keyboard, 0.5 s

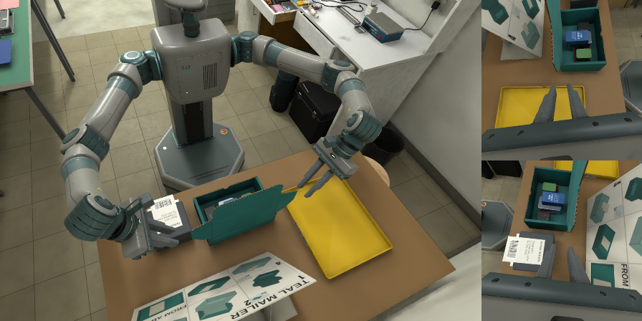R -139 748 258, 44 88 17, 36 0 -93, 26. L 254 755 423, -42 87 -27, -51 2 86, 26. Base. Camera 897, 5 82 57, 100 -7 0

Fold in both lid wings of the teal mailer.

R> d8 f2 s7 q1 z3 L> d1 r2 s8 i1 e4 z3
